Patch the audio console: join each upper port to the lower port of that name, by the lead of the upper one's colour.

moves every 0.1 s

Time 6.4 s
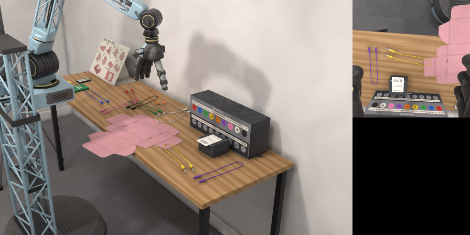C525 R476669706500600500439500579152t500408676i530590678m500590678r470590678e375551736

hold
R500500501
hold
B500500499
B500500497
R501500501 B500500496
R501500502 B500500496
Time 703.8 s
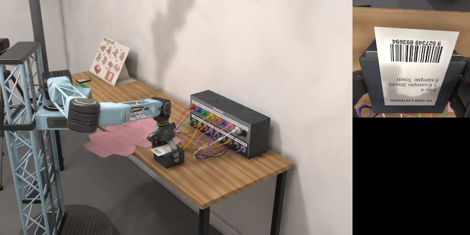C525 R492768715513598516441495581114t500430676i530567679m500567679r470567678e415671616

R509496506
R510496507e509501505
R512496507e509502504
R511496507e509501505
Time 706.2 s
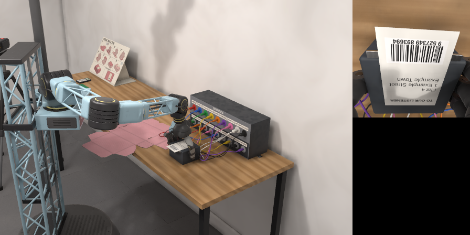C525 R513768724513598516441495581114t500430676i530567678m500567679r470567678e432674626

R518495492e502500501
R518495492e503499502
R517495494e504499503
R517495496e504499503
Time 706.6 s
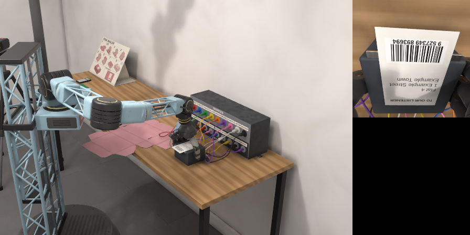C525 R520768722513598516441495581114t500430676i530568679m500567679r470567678e434674628

R516495498e507504505
R515495500e508504505
R514495504e509502507
R513495505e509499508
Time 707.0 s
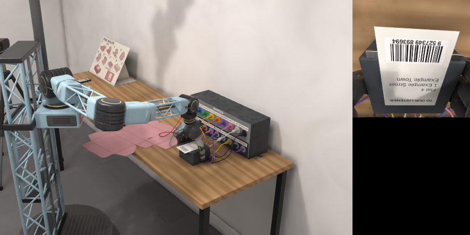C525 R525768722513598515441495581114t500430676i530567678m500567679r470567678e438676630

R509494507e508501507
R509494507e507497506
R507495506e506497505
R503494503e503497503
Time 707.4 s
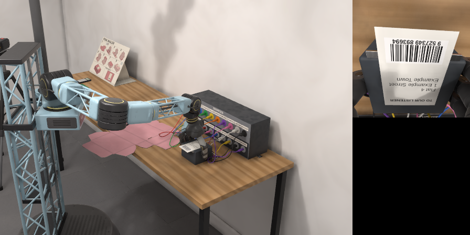C525 R528768724513598515441495581114t500430676i530567679m500567679r470567678e440677632

Re501498501
hold
hold
hold
R500495502
